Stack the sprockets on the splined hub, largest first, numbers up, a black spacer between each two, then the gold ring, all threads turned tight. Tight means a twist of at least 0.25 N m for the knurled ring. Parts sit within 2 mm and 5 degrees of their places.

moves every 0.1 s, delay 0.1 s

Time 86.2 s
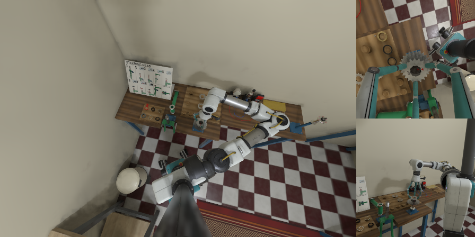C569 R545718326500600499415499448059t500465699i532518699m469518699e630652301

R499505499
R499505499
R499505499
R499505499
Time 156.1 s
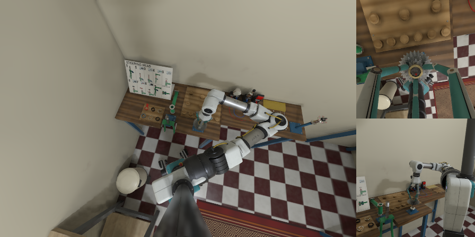C569 R545721326500600500568500427047t500470700i526515700m474515700e630654301

R499499499500421500500
R498499499500421500500
R498499499500421500500
R498499499500421500500
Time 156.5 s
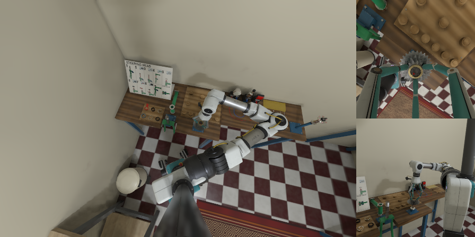C569 R546721326500600500600500501047t500470700i526515700m474515700e630654301

R499498499500421500500
R499498499500421500500
R499498498500421500500
R499499498500421500500
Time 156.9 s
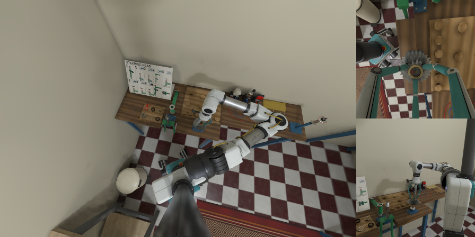C569 R545721326500600500566500575047t500470700i526515700m474515700e630654300

R498499499500421500500
R498499499500421500500
R498499499500421500500
R499499499500421500500
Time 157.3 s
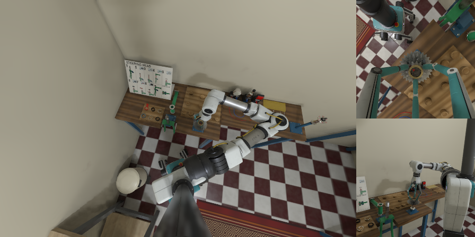C569 R545721326500600500489500599047t500470700i526515700m474515700e630654300

R499498499500425500500
R499498499500444499500
hold
hold
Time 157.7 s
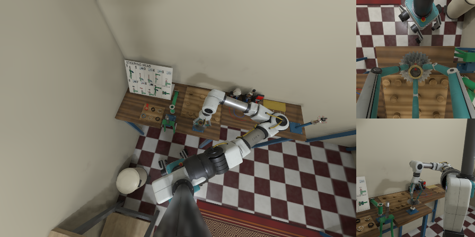C569 R545721326500600500423500563047t500470700i526515700m474515700e630653300

R499499499500495500500
hold
hold
hold
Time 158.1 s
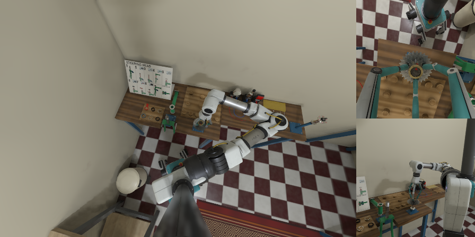C569 R546721326500600500415500553047t500470700i526515700m474515700e630654300

R498499499500501500500t500504500i497499500m503499500
R497499499500503500500t500506500i495498500m505497500
R497499499500505500500t500506500i496497500
R498499499500506500500t500501500i496497500m501500500
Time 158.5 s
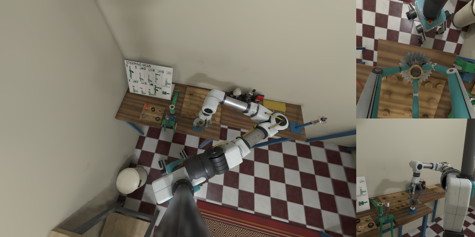C569 R546721326500600500416500554042t500473700i524514700m476514700e630654300

R498499499500509500500t500508498i493496498m508496498
R498499499500514500500t500514496i485493495m515491495
R498499499500532500500t500514496i485493495m515490495
R498499499500551500500
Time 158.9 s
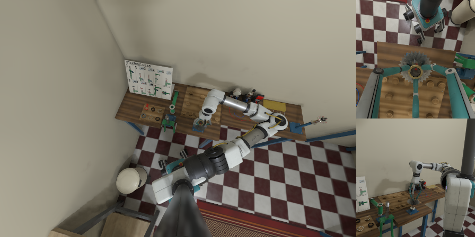C569 R545721326500600500420500561038t500475700i522512699m478513700e630654301

R498499499500566500500
R498499499501574500500
R498499499500577500500
R498499499500578500500
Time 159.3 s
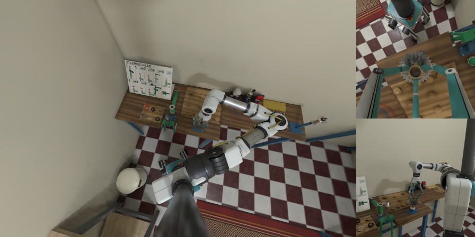C569 R545721326500600500468500595037t500475700i522512699m478513699e630654301

R498499499500578500500
R498499499500578500500
R498499499500579500500i484494495m514489495
R498499499500579500500
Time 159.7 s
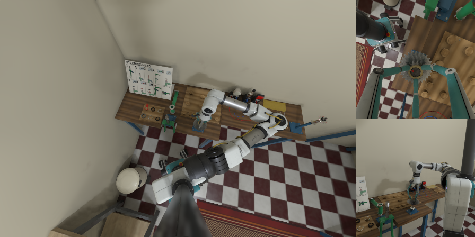C569 R545721326500600500547500588037t500476699i522512699m478513699e630655301

R499499499500579500500t500513496i484493495m515488495
R499499499500579500500i483492495
R499499499500578500500m516487494
R498499499500578500500t500514496
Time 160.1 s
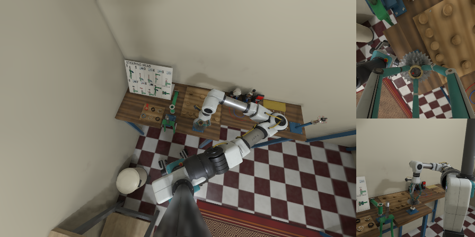C569 R545721326500600500597500525037t500476699i521513699m478513699e630654301

R498498498500579500500
R498498498500579500500
R498498498500579500500
R498498498500579500500
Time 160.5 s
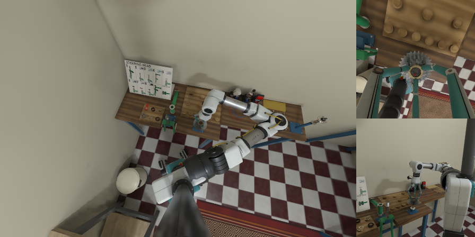C569 R545721326500600500584500446037t500476699i522512699m478513699e630654300

R498499498500579500500t500515495i480491493m517486493
R498498498500578500500t500517495i478491493m519485493
R498498499500578500500
R498498499500578500500
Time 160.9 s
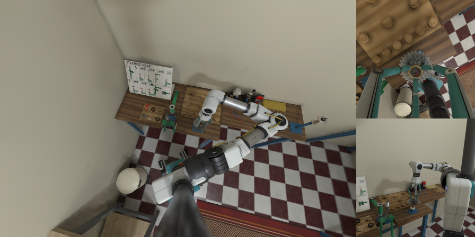C569 R545721326500600500517500401037t500476699i522512699m479513699e630654300

R498498499500579500500
R498498499500579500500
R498498499500579500500
R498498499500579500500
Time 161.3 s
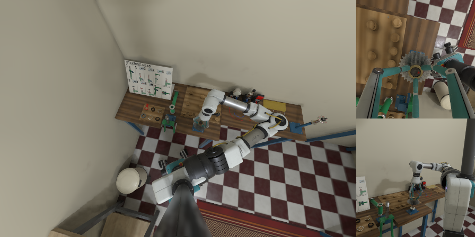C569 R545721326500600500439500421037t500476699i521512699m479513699e630654300

R498498499500579500500
R498498499500575500500
R498498499500556500500
hold
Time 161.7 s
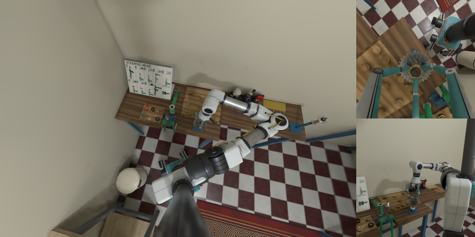C569 R545721326500600500400500491037t500476699i521512699m479513699e630654300

hold
hold
R498498499500502499500
hold
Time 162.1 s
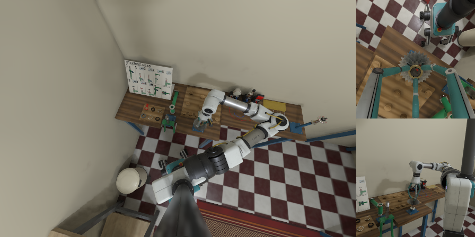C569 R545721326499600500402499519037t500476699i521512699m478513699e630654300

hold
hold
Rm518484493
R498498499500499500500t500513497i483494495m514488495
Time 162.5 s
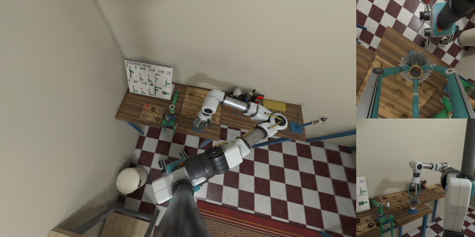C569 R545721326500600500402500519037t500476699i521512699m478513699e629655301

R498497499500495500500t500504499i494498499m505496499
R498495499500486500500t500499500i501500500m500501500
R498495499500467500500i501500500m499501500
R498496499500448500500t500499500i502500500m499501500
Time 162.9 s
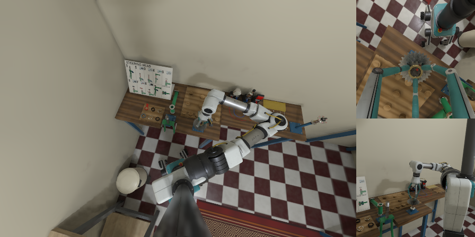C569 R545721326500600500401500515039t500474699i522513700m477513700e629655301

R498497499501433500500t500499500i502501500m499502500
R499499499501426500500t500498500
R499499499501423500500m499501500
R499499498500422499500m499500500
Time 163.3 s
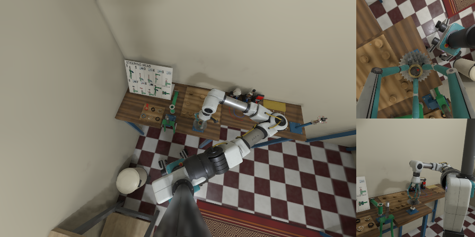C569 R545720326500600500410500456044t500472699i524514700m476515699e630654300

R498498499500422499500i501500500m499500500
R498499499500422500500t500499500
R498498499500422500500i501501500
R499498498500422500500m499500500
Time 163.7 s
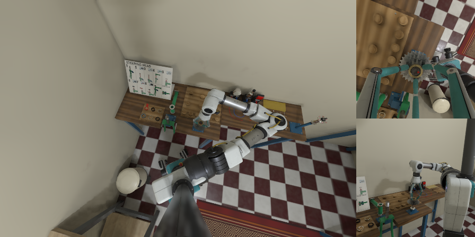C569 R545720326500600500471500404046t500471699i525514700m475515700e630655301

R498499499500422500500
R498499499500422500500
R498499499500422500500
R499499499500421500500
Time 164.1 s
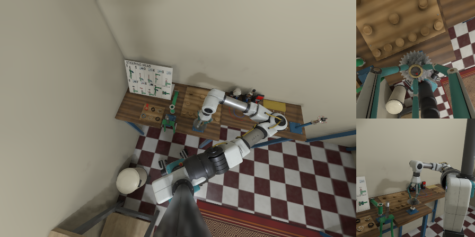C569 R545720326500600500550500413047t500470699i526515700m474515700e630655301

R499499499500421500500
R498499499500421500500
R498498499500422500500
R498498499500422500500
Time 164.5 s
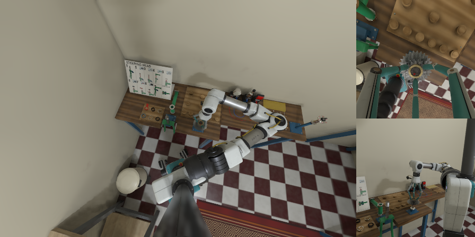C569 R545720326500600500598500478047t500470699i526515700m474515700e630655301

R498498499500422500500
R498499498500422500500
R498499498500422500500
R498499499500422500500
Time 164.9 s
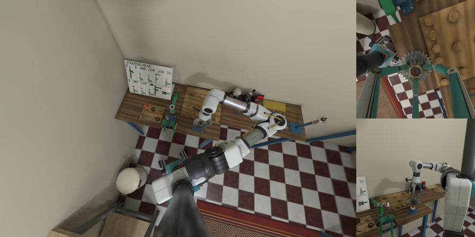C569 R545720326500600500582500557047t500470699i526515700m474515700e629656301

R499499499500421500500
R499499499500421500500
R499498499500421500500
R498498499500422500500
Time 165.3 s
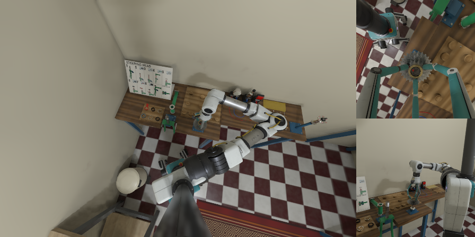C569 R545720326500600500514500599047t500470699i526515700m474515700e630655301

R498498499500422500500
R498499499500426500500
R498499499500445500500
R498499499500467500500
